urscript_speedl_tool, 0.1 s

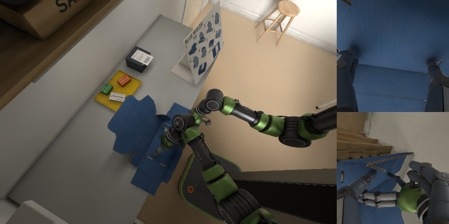R 150 739 174, -39 53 -75, 15 -77 -62, 60, tips 0 -39 146, 12 38 146, -12 38 146. L 31 798 164, -26 96 14, -38 3 -92, 126, tips 0 75 146, 12 -74 147, -12 -74 147. Base. Camera 1617, 8 92 38, 100 -9 0

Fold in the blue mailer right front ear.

speedl(in_tool([-0.034, -0.086, -0.107, 0.09, -0.35, 0.50]), a=5) # right
rq_move(135) # right
set_thumb([0.000, 0.000, 0.000]) # right
set_index([0.000, 0.000, 0.000]) # right
set_middle([0.000, 0.000, 0.000]) # right
speedl(in_tool([0.000, 0.000, 0.000, 0.00, 0.00, 0.00]), a=5) # left
rq_move(19) # left
set_thumb([0.000, 0.000, 0.000]) # left
set_index([0.000, 0.000, 0.000]) # left
set_middle([0.000, 0.000, 0.000]) # left
set_base([0.000, 0.000, 0.00])
